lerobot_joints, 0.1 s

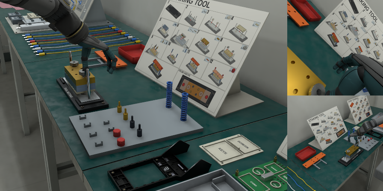R joints 74 70 78 130 -120 51 73, 471 -9 91, 0 0 -100, 100 -1 0, 53, tips 8 10 104, 18 76 105, 3 76 106. Torso joints 582. Base. Camera 176 -869 434, 42 81 -42, 89 -46 1
{"j1.pos": 74.2, "j2.pos": 69.7, "j3.pos": 78.3, "j4.pos": 130.1, "j5.pos": -119.6, "j6.pos": 50.8, "j7.pos": 73.2, "grip.pos": 66, "thumb_x.pos": 8.3, "thumb_y.pos": 10.0, "thumb_z.pos": 104.4, "index_x.pos": 18.1, "index_y.pos": 75.9, "index_z.pos": 105.3, "middle_x.pos": 3.2, "middle_y.pos": 75.8, "middle_z.pos": 105.6, "t1.pos": 582.4, "forward.pos": 0.0, "left.pos": 0.0, "turn_left.pos": 0.0}

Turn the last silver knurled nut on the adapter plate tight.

{"j1.pos": 74.4, "j2.pos": 69.4, "j3.pos": 78.8, "j4.pos": 133.0, "j5.pos": -121.0, "j6.pos": 52.2, "j7.pos": 75.9, "grip.pos": 78, "thumb_x.pos": 9.0, "thumb_y.pos": -0.1, "thumb_z.pos": 103.9, "index_x.pos": 18.1, "index_y.pos": 76.1, "index_z.pos": 105.2, "middle_x.pos": 3.3, "middle_y.pos": 76.0, "middle_z.pos": 105.6, "t1.pos": 582.4, "forward.pos": 0.0, "left.pos": 0.1, "turn_left.pos": 0.0}
